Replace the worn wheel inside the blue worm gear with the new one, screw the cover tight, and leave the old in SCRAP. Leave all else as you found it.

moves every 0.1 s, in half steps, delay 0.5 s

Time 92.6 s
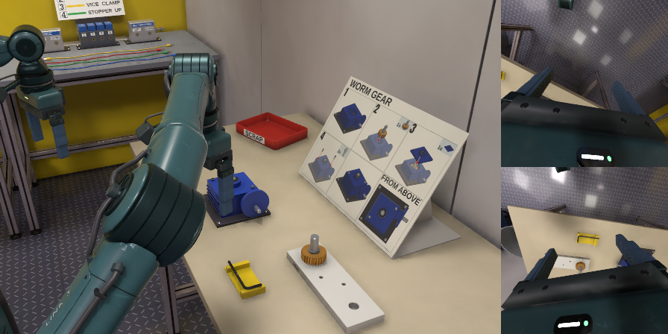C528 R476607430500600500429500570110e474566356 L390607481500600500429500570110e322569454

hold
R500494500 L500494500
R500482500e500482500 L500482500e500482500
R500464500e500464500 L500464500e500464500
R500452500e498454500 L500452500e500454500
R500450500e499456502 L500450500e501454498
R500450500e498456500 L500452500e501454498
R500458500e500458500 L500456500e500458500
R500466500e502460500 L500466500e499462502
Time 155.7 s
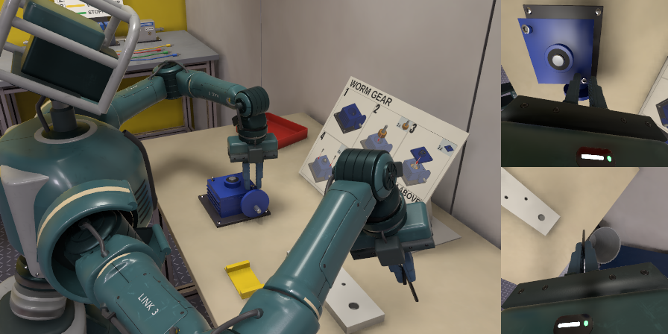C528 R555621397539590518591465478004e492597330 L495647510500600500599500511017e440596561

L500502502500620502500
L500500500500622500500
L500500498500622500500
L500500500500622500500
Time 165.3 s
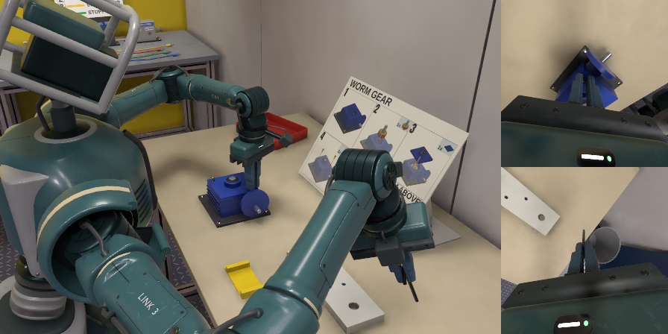C528 R555621397539590518591465478004e492597330 L495647510500600500450500413009e441599562

L500500502501380498500
L500500502502378500500
L500498502502378500500
L500498502502376500500e501490498
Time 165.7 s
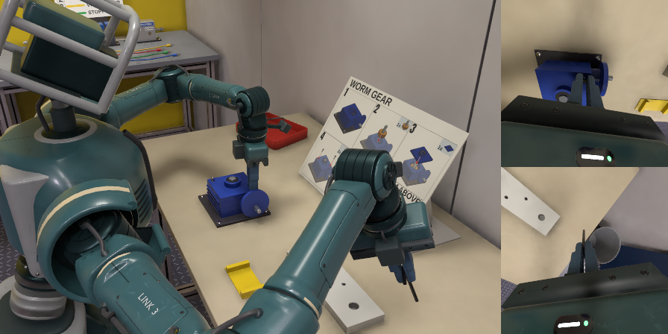C528 R555621397539590518591465478004e492597330 L495647510499600500536500407009e441599562

L500498502502386500500
L500498502502426500500
hold
L500500502500496500500
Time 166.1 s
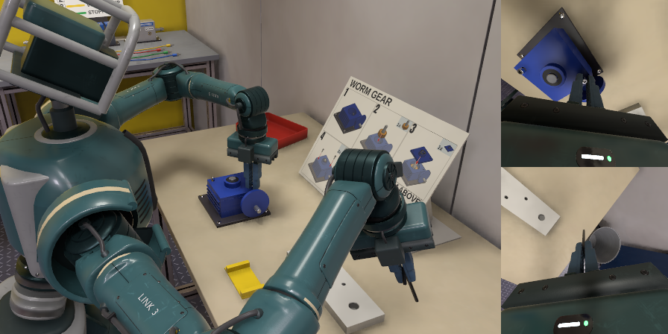C528 R555621397539590518591465478004e492597330 L495647510500600500595500470009e440597562

hold
L500500502500508500510
L500500502500550500508
L500502500500596500500
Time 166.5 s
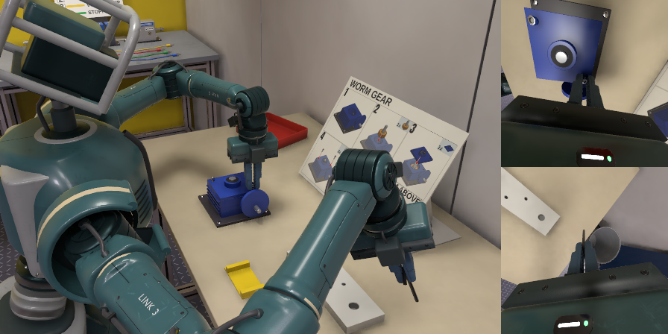C528 R556621397539590518591465478004e492597330 L495647510500600500594500533009e440596561

L500502500500620500500e500502500
L500500500498622500500
L500498500498620500500
L500500500500622500500
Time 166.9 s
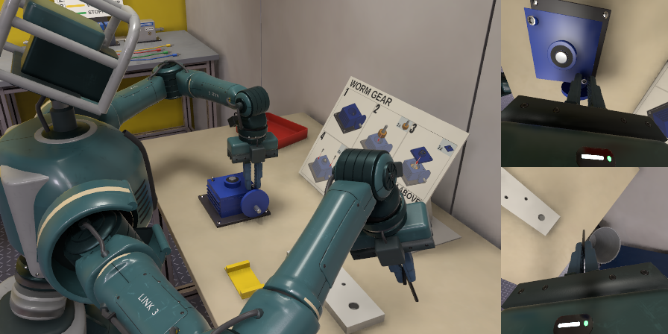C528 R555621397539590518591465478004e492597330 L495647510500600500594500533013e440596562

L500502498500620500500
L500500498500622500500
L500500500500624500500
L500500500500624502500
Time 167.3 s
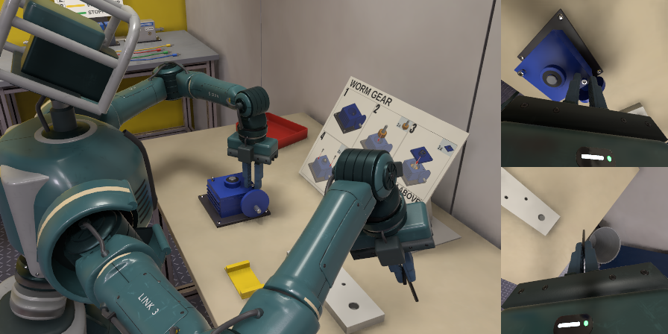C528 R555621397539590518591465478004e492597330 L495647510500600500585500447017e440597562

L500500500499622502500e500498500
L500500500498622500500
L500500500498622500500
L500500500500620500500
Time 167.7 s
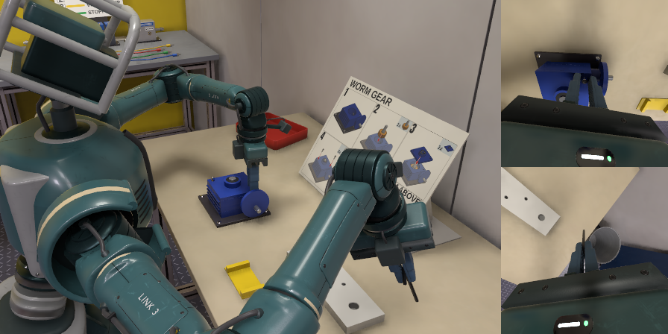C528 R555621397539590518591465478004e492597330 L495647510500600500523500403017e440599562

L502500500500620500500
L500500500498622500500
L500500500499624502500
L500500500500622500500
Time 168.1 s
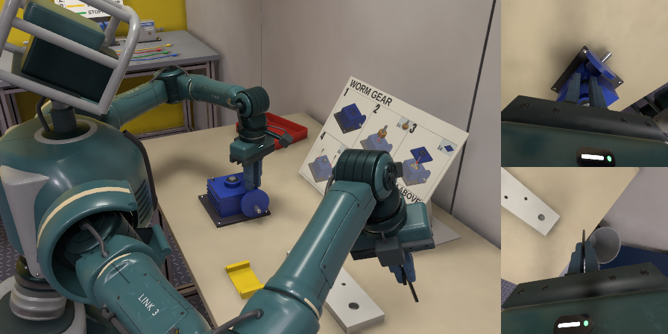C528 R555621397539590518591465478004e492597330 L495647510500600500438500422017e441599562

L500500500500622500500e500500500
L500500500499622502500
L500500500499624502500
L500500500500622500500
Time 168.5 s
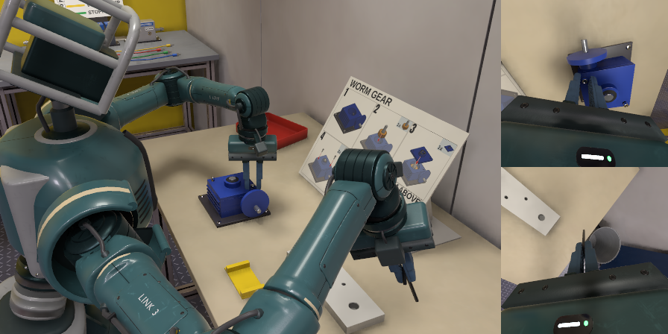C528 R555621397539590518591465478004e492597330 L495647510500600500401500510017e441601562

L500500500500622500500
L500500500498612500483
L500500500498572500500
L500500500500528500500
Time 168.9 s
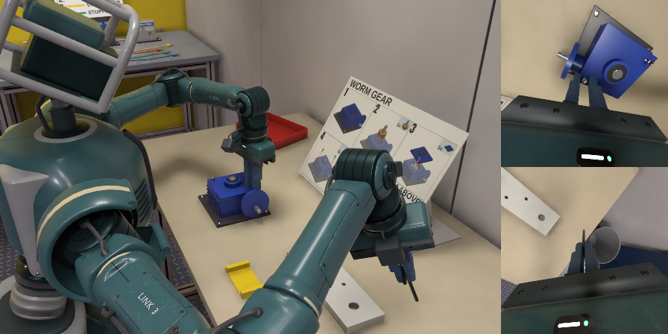C528 R555621397540590518591464478004e492596330 L495647510500600500437500578017e441602561

hold
L500500500500492500500
L500500500500450500500e498490500
L500500500502404500500
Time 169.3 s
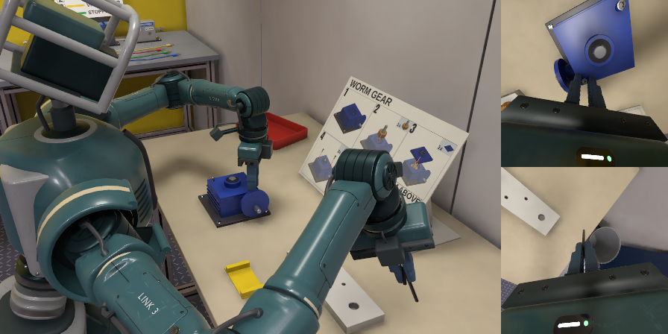C528 R555621397539590518591465478004e492596330 L495647510500600499526500597010e441603561

L500500500502382500500
L500500500502380500500
L500500500502378500500
L500500500502378500500
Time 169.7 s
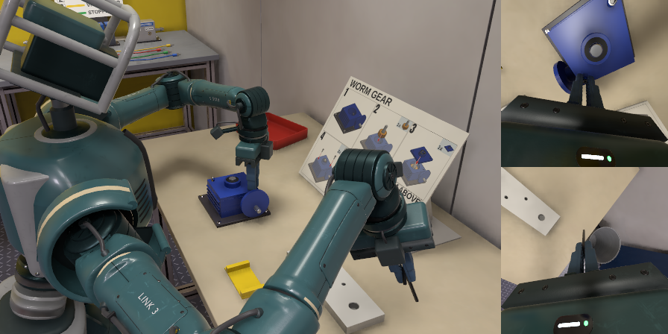C528 R555621397539590518591465478004e492596330 L495647510500600500525500597009e441603561

L500500500500378498500
L500500500500376498500e498494500
L500500500502376500500
L500500500502380500500
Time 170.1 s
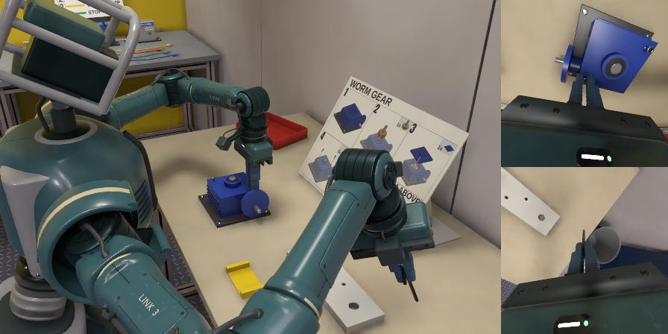C528 R555621397539590518591465478004e492597330 L495647510500600500453500588009e441602561

L502500500501378498500
L502500500501378498500e498488500
L502500500501378498500
L502500500501378498500
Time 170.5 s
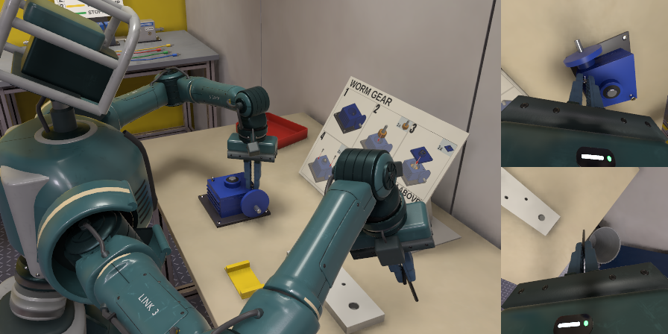C528 R555621397539590518591465478004e492597330 L495647510500600500402500518009e441601562

L502500500501376498500
L502500500502376500500
L502500501502380500500
L502500501501378498500
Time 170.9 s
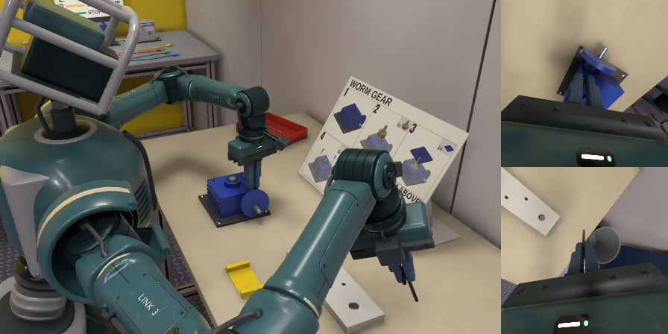C528 R555621397539590518591464478004e492597330 L494647510500600500424500435009e441600561

L502498501501378498500e498490500
L502496501502378500500
L502496501502376500500
L500498502501378498500
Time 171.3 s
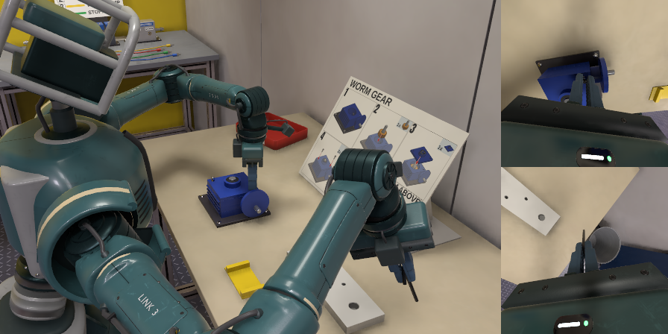C528 R555621397539590518591465478004e492597330 L494647510499600500514500401009e441599561

L500496502501380498500e496488501
L500496500500386500500
L500498500500428500500
L500500500
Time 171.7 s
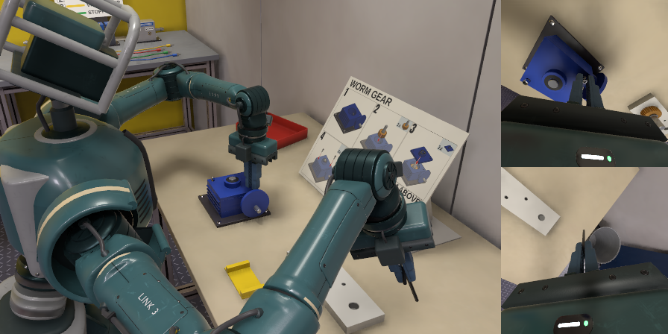C528 R555621397539590518591464478004e492597330 L495646510500600500587500450009e441597561

L500500500500496500500
hold
hold
L500504500
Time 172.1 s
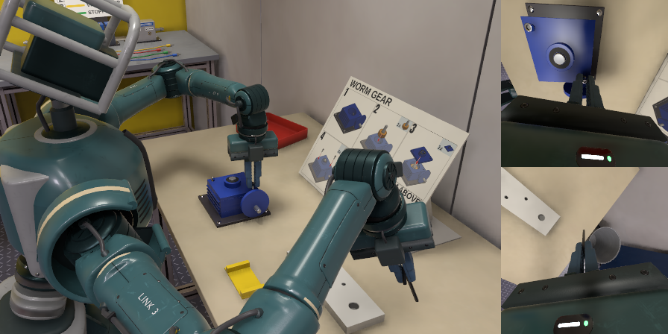C528 R555621397539590518591465478004e492597330 L495646510500600500597500523009e440596562

L500506500500500500510
L500506500500500500509
hold
hold
L500498500500508500500
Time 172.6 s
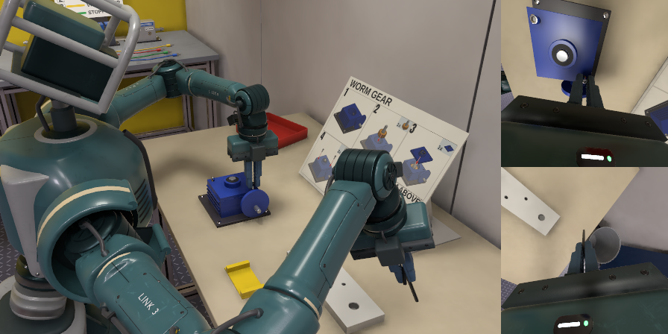C528 R555621397539590518591465478004e492597330 L495646510500600500594500535009e440595561

L500486500500546500500
L500474500500586500500
L500468500500606500500
L500468500500612502500
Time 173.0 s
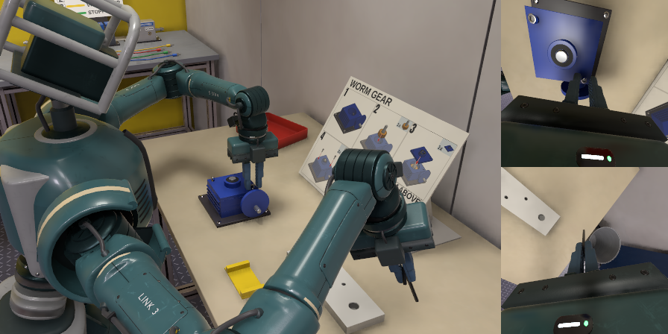C528 R555621397539590518591465478004e492597330 L495647510500600500594500535018e440596562

L500470500500610502500
L496472501498610500540e500490498
L487478505498612500540e491496504
L476486510498614500539e480498511
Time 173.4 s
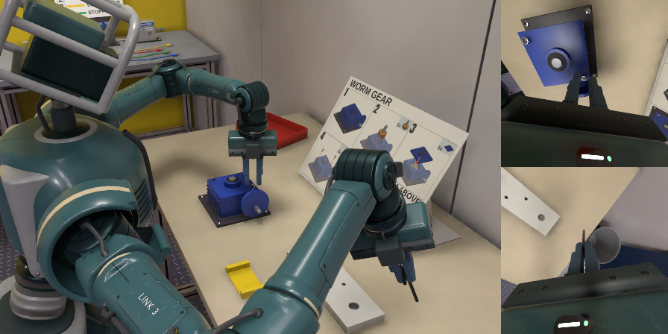C528 R555621397539590518591465478004e492597330 L495643510501600500600499493018e440595561

L464494513500610500500e471506518
L456498515500610500500
L456504515499610502500
L462508514499610502500
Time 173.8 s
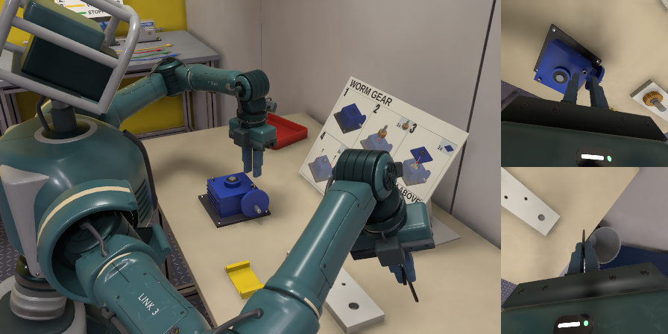C528 R556621397539590518591465478004e492597330 L494637510500600500563500423026e440594561

L478518510500610500500
L489522505500606500500
L496516501498566500500
L500506500498524500500
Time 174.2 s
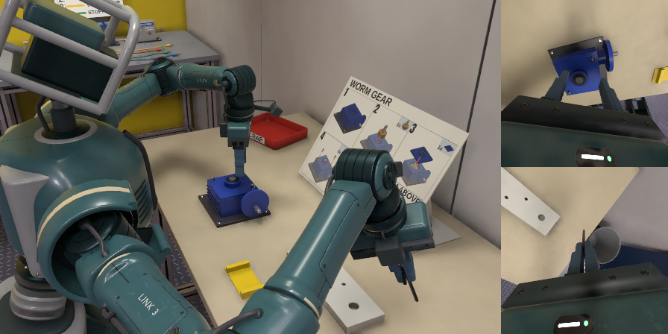C528 R555621397539590518591465478004e492597330 L487635513501600500497500400057e435595564

L502500500500504500500
hold
L500500500
hold
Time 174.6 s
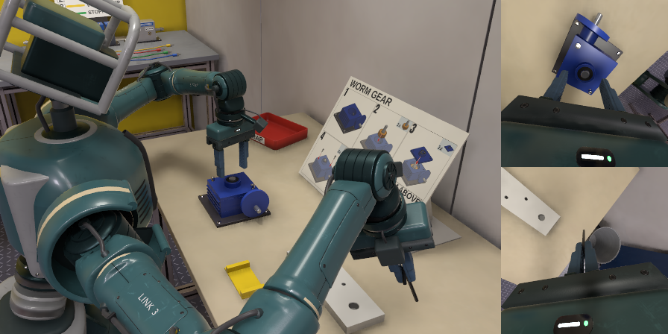C528 R555621397539590518591465478004e492597330 L482639515500600500422500438060e430599567

hold
L500520498
L501536498
L500536500
L500526500
L500514500
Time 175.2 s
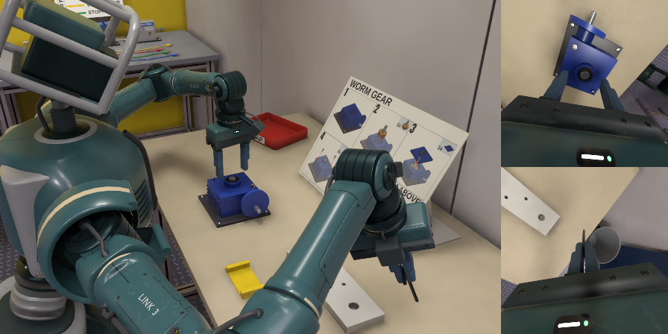C528 R555621397539590518591465478004e492597330 L482639515500600500419500441060e430600567

hold
hold
L500500500500500500460
L500500500500500500460
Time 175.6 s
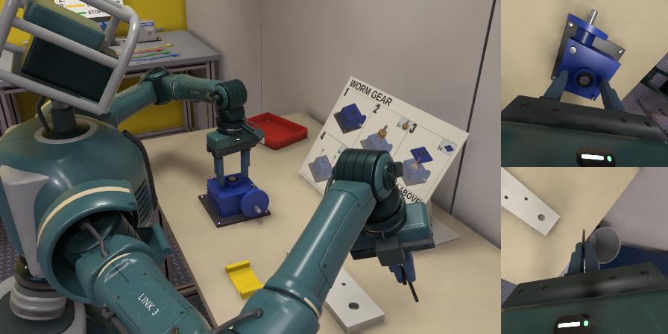C528 R556621397539590518591465478004e492597330 L482645515500600500419500441060e430603567

L500500500500500500460
L500500500500500500460
L500500500500500500460
L500500500500500500490
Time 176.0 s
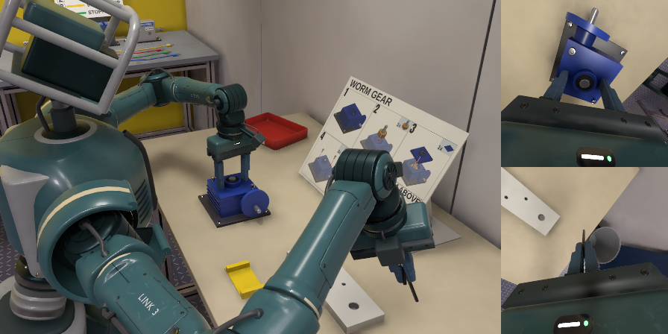C528 R555621397539590518591465478004e492597330 L482647515500600500419500441060e430604567

L500500500500500500490
L500500500500500500490
hold
hold
